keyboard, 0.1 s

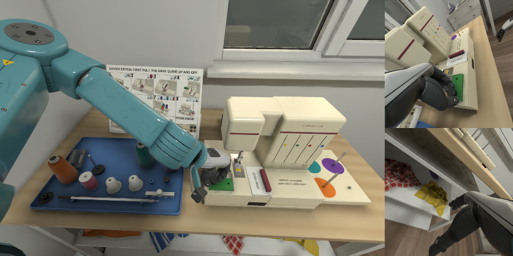R 432 654 20, 0 100 0, 38 0 93, 96, tips 15 -12 123, 21 106 124, 4 106 125. L 60 416 246, 0 100 -1, -82 -1 -57, 21, tips 16 -29 124, 23 -65 125, 6 -65 125. Base. Head 22 42. Camera 1332, 0 67 75, 100 0 0

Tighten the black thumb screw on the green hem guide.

L> q11 x1 index 0 1 0
